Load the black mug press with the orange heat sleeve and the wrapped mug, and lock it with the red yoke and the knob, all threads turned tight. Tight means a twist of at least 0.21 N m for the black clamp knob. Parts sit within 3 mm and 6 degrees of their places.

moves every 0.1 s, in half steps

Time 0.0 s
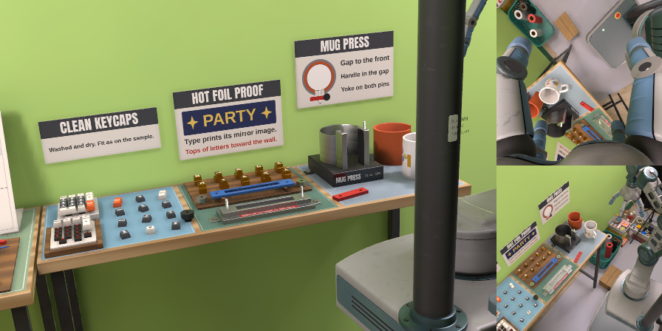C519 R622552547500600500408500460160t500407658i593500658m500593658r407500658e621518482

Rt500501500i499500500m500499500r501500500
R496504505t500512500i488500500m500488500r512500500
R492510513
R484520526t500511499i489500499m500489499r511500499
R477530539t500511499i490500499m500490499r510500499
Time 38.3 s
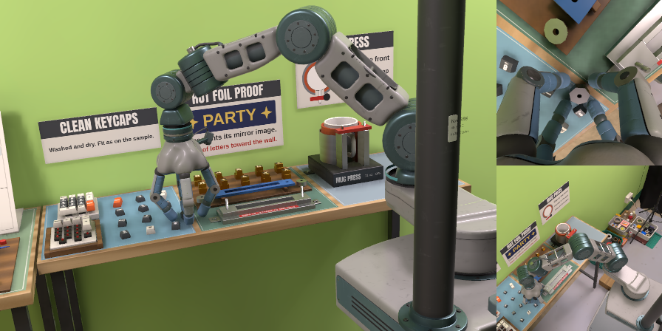C519 R462627543500600500520500402042t500469658i530500658m500530657r470500658e528538524

R500500500
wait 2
Rt500512500i488500500m500488500r512500500
hold
Rt500507500i494500500m500494500r506500500
Rt500503498i494500497m500494497r506500497
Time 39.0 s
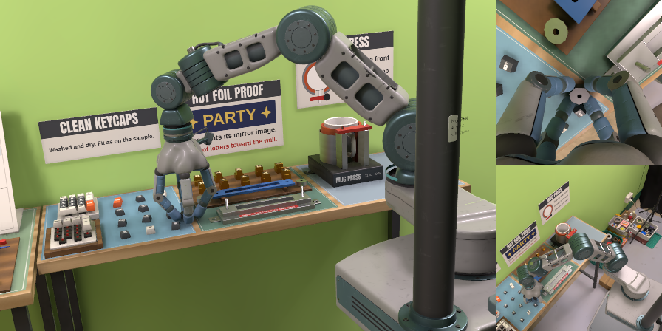C519 R462628543500600500520500402026t500478658i523500659m500523658r478500658e528538524

Rt500507496i488500494m500488494r511500494
Rt500510495i484500492m500484492r515500492
Ri485500493
Ri486500493
Rt500508496m500486493
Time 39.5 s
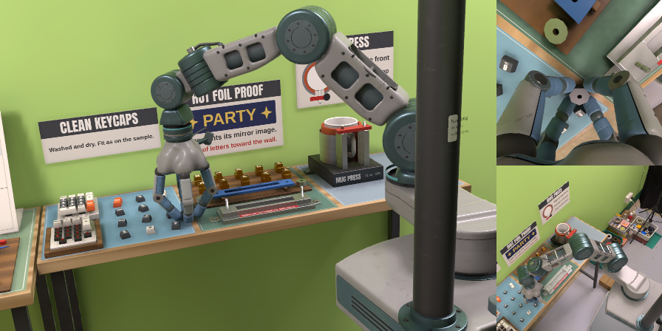C519 R462628543500600500520500402023t500479657i521500657m500521657r479500657e528538524

hold
hold
R500490500
R502478499
R504466502
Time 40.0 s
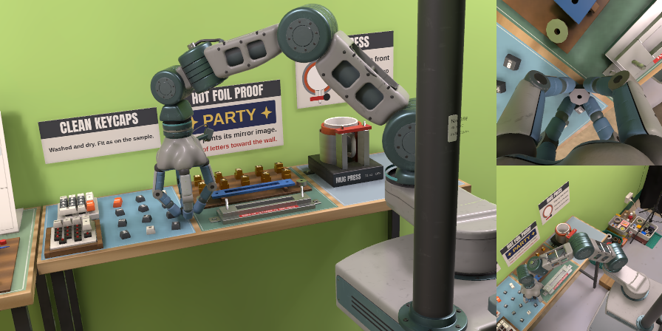C519 R463625543500600500520500402023t500479657i521500657m500521657r479500657e528538524

R511458505500502500500
R524448512500504500500
R543440518500506500500
R562436527500506500500
R575438535500508500500
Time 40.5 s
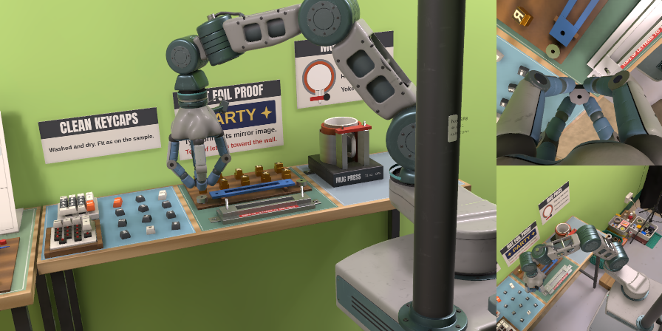C519 R473610548500600500516500401023t500479657i521500657m500521657r479500657e538531524

R583442539499508498500
R585448539499508498500
R587452541500508500500
R589454541500508500500
R589456541499508498500
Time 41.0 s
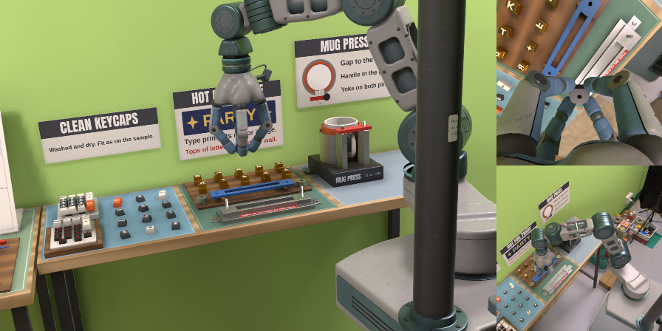C519 R496597559499600500508500400023t500479657i521500657m500521657r479500657e558524524

R589458541499508498500
R589460541499508498500
R592464542500508497500
R593466543500508497500
R592468542500508500500
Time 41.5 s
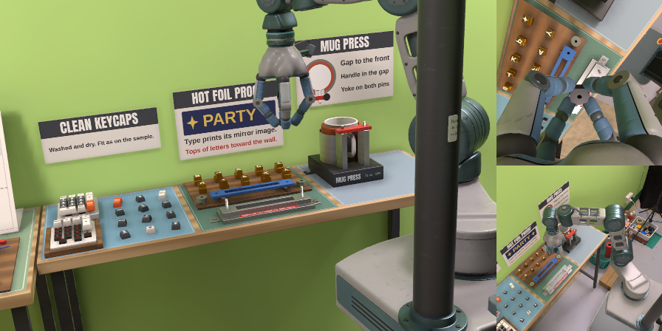C519 R520587570500600500501500400023t500479657i521500657m500521657r479500657e573521523

R593468543500508500500
R593470543500508500500
R593474543500508500500
R595476542499508498500e544502505
R596480544499508498500e543506511
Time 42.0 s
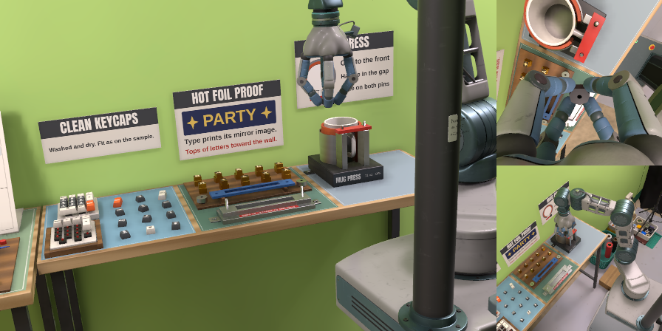C519 R545580581500600500494500400023t500479657i521500657m500521657r479500657e586520523

R593484543500508500500e541506512
R583488539500508500500
R571490533500506500500
R549494523500504500500
R531496515
